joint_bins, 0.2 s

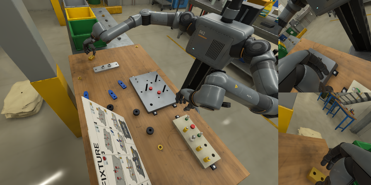R joints 50 76 -59 69 54 -63 74, 644 -615 61, 0 0 -100, 53 -85 0, 39, tips 17 19 124, 26 74 125, 6 75 124, -15 75 121. L joints 50 55 -31 102 113 -102 -71, 499 159 124, 1 -1 -100, 60 80 0, 26, tips 17 -26 124, 25 -68 124, 6 -68 125, -14 -68 121. Torso joints 604. Base. Camera 928 263 626, -45 -46 -76, -77 63 7

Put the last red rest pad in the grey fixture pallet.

128 128 128 128 128 128 128 103 128 128 128 128 128 128 128 128 128 128 128 128 119 144 133 122 134 122 108 70 128 128 128 128 128 128 128 128 128 128 128 128 128 128 128 128
